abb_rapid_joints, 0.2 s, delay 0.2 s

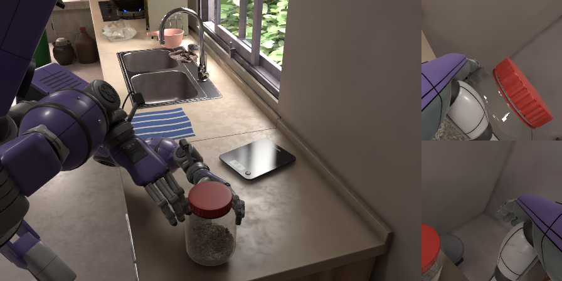R joints 146 4 -86 113 -107 105 -48, 435 105 259, 17 18 -97, 92 -39 9, 96, tips 15 -23 117, 21 117 118, 4 117 119, -13 118 115. L joints 13 37 20 118 104 -40 27, 465 236 131, 27 -96 -11, -96 -27 0, 96, tips 14 12 122, 20 -116 118, 3 -116 119, -13 -115 117. Torso joints 338. Camera 782 -361 742, -40 75 -52, 89 47 0
T_ROB_R: MoveAbsJ [145.5,3.7,-86.4,112.8,-106.6,104.8,-47.9], vmax, fine, tool0;
T_ROB_R: g_MoveTo 96.0;
T_ROB_R: Set_thumb [14.9,-23.4,116.8];
T_ROB_R: Set_index [21.0,116.5,117.7];
T_ROB_R: Set_middle [3.9,117.5,118.8];
T_ROB_R: Set_ring [-12.6,117.9,114.8];
T_ROB_L: MoveAbsJ [13.3,36.9,20.3,118.4,104.5,-39.8,27.1], vmax, fine, tool0;
T_ROB_L: g_MoveTo 96.0;
T_ROB_L: Set_thumb [14.1,12.2,121.9];
T_ROB_L: Set_index [20.2,-115.8,117.9];
T_ROB_L: Set_middle [3.3,-116.0,119.4];
T_ROB_L: Set_ring [-13.0,-114.7,116.8];
Set_torso [338.3];

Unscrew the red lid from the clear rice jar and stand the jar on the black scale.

T_ROB_R: MoveAbsJ [150.0,-4.9,-91.4,101.7,-97.5,101.5,-52.4], vmax, fine, tool0;
T_ROB_R: Set_thumb [14.9,-23.6,116.7];
T_ROB_R: Set_index [21.0,116.6,117.3];
T_ROB_R: Set_middle [3.9,117.6,118.6];
T_ROB_L: MoveAbsJ [5.7,34.4,16.8,130.1,96.8,-34.6,31.4], vmax, fine, tool0;
T_ROB_L: Set_thumb [16.0,-43.8,119.7];
T_ROB_L: Set_index [20.0,-83.7,124.6];
T_ROB_L: Set_middle [3.9,-96.7,122.2];
T_ROB_L: Set_ring [-12.6,-104.9,119.6];
